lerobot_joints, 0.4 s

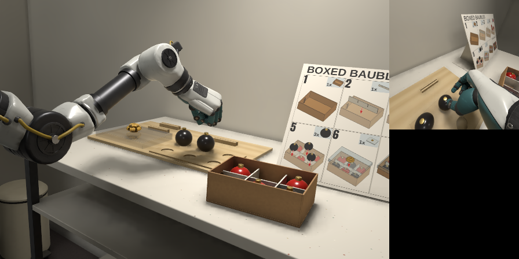R joints 51 2 69 -20 -73 74, 721 -303 103, 49 23 -84, 42 -91 0, 8, tips 15 30 124, 15 63 125, 6 44 74, -10 40 66, -22 39 60. Torso joints 289. Base. Camera -86 -769 315, 82 51 -25, 54 -84 5
{"j1.pos": 51.5, "j2.pos": 2.1, "j3.pos": 69.4, "j4.pos": -19.9, "j5.pos": -73.2, "j6.pos": 73.7, "grip.pos": 9, "thumb_x.pos": 15.4, "thumb_y.pos": 30.2, "thumb_z.pos": 124.2, "index_x.pos": 15.5, "index_y.pos": 63.5, "index_z.pos": 125.5, "middle_x.pos": 6.4, "middle_y.pos": 43.6, "middle_z.pos": 74.1, "ring_x.pos": -9.8, "ring_y.pos": 40.2, "ring_z.pos": 65.6, "little_x.pos": -21.7, "little_y.pos": 38.9, "little_z.pos": 59.5, "t1.pos": 289.4, "forward.pos": 0.0, "left.pos": 0.0, "turn_left.pos": 0.0}

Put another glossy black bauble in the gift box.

{"j1.pos": 51.8, "j2.pos": 1.6, "j3.pos": 65.1, "j4.pos": -21.0, "j5.pos": -69.6, "j6.pos": 75.4, "grip.pos": 13, "thumb_x.pos": 15.4, "thumb_y.pos": 27.2, "thumb_z.pos": 124.2, "index_x.pos": 15.5, "index_y.pos": 66.5, "index_z.pos": 125.5, "middle_x.pos": 6.3, "middle_y.pos": 43.7, "middle_z.pos": 74.2, "ring_x.pos": -9.9, "ring_y.pos": 40.1, "ring_z.pos": 66.1, "little_x.pos": -21.6, "little_y.pos": 38.9, "little_z.pos": 59.7, "t1.pos": 289.4, "forward.pos": 0.0, "left.pos": 0.0, "turn_left.pos": 0.0}
